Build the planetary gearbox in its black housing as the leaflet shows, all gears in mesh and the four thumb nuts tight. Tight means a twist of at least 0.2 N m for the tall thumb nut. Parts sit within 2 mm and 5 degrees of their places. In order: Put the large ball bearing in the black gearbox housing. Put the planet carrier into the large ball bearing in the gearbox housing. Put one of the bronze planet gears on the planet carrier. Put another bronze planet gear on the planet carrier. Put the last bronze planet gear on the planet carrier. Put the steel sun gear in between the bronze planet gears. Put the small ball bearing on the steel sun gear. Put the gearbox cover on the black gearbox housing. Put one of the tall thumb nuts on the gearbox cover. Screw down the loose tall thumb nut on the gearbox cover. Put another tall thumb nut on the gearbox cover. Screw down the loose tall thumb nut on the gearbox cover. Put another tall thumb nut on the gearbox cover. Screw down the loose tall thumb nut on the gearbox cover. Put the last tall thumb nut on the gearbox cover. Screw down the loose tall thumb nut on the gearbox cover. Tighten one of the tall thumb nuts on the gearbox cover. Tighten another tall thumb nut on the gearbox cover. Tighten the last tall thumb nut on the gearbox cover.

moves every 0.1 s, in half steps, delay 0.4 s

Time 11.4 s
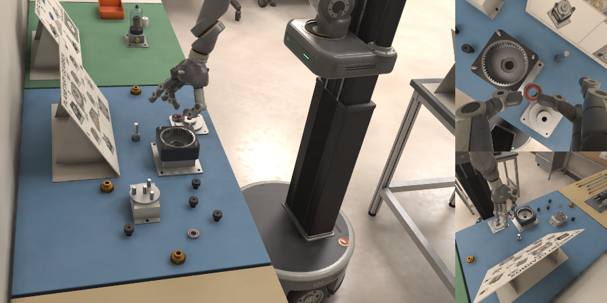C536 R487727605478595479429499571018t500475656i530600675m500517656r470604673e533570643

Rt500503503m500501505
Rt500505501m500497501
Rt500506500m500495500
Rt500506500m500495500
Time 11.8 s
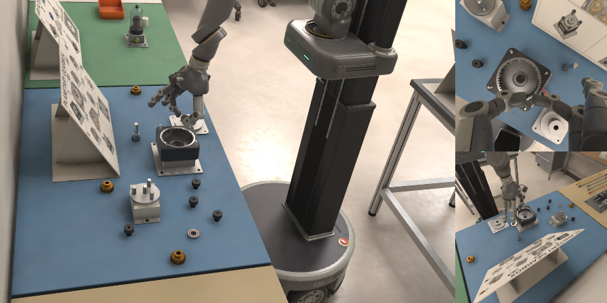C536 R487727599476595481432498573009t500480656i530611668m500512657r470613667e536570634

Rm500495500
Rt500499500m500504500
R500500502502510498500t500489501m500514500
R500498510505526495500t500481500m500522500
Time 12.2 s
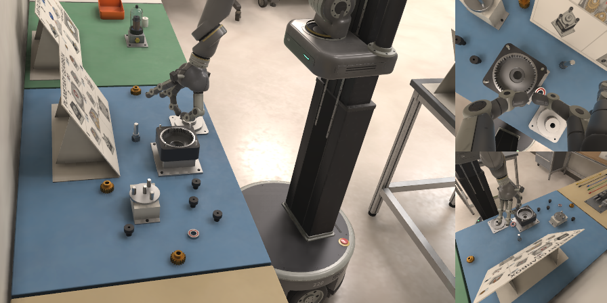C536 R487726600476595480431498572003t500484658i530625657m500510660r470624657e535570637

R499500516506542491500t500479501m500522500
R497504520508552489500e497506491
R496508522508558487500e491510492
R496510522506562487500
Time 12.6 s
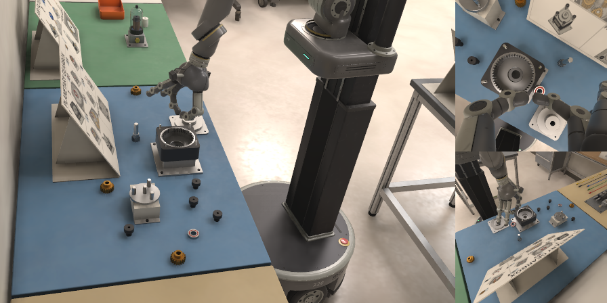C536 R487726601476596482436498577011t500482658i530625657m500516660r470625657e536570636

R496508522504564489500
R497510520502564488500t500500499
R497510520500562490500
R495510519500560490500
